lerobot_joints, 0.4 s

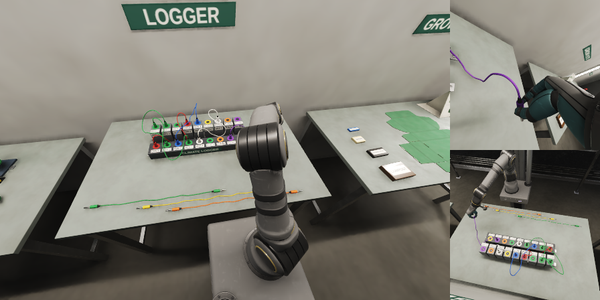R joints -30 28 -52 103 -8 29 41, 518 -180 1016, -4 -8 -100, 64 -77 3, 3, tips 12 29 104, 13 51 106, 5 37 54. Torso joints 577. Base. Camera 15 147 1545, 63 -10 -77, -16 -99 0
{"j1.pos": -29.5, "j2.pos": 27.6, "j3.pos": -52.2, "j4.pos": 102.8, "j5.pos": -7.9, "j6.pos": 29.2, "j7.pos": 41.1, "grip.pos": 3, "thumb_x.pos": 12.4, "thumb_y.pos": 29.0, "thumb_z.pos": 104.3, "index_x.pos": 12.9, "index_y.pos": 50.6, "index_z.pos": 106.1, "middle_x.pos": 5.5, "middle_y.pos": 37.5, "middle_z.pos": 54.2, "t1.pos": 577.0, "forward.pos": 0.0, "left.pos": 0.0, "turn_left.pos": 0.0}

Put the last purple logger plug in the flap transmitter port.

{"j1.pos": -22.3, "j2.pos": 25.4, "j3.pos": -42.6, "j4.pos": 92.6, "j5.pos": 5.8, "j6.pos": 28.6, "j7.pos": 42.1, "grip.pos": 0, "thumb_x.pos": 14.4, "thumb_y.pos": 43.7, "thumb_z.pos": 99.2, "index_x.pos": 15.5, "index_y.pos": 36.0, "index_z.pos": 101.0, "middle_x.pos": 5.5, "middle_y.pos": 37.5, "middle_z.pos": 53.2, "t1.pos": 577.0, "forward.pos": 0.0, "left.pos": 0.0, "turn_left.pos": 0.0}
